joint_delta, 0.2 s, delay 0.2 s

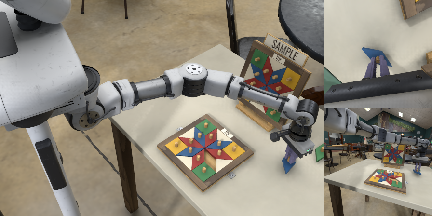R joints -5 85 92 56 -87 -85 -51, 855 -258 847, 0 0 -100, 0 100 0, 11. Torso joints 653. Base. Camera 133 -809 1921, 28 64 -71, 91 -42 -2

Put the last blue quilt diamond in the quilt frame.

R377539494731475472281489 T497 B500500500
